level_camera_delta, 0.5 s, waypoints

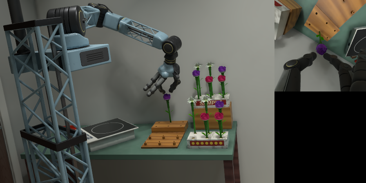R 112 434 1941, -16 92 37, -95 -4 -32, 21, tips 0 -24 176, 30 123 159, 0 20 179, -30 120 161. Camera 666, -3 21 98, 99 13 0

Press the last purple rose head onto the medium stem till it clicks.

R500499500500500502483t500508500i500502498m500494499r500505496
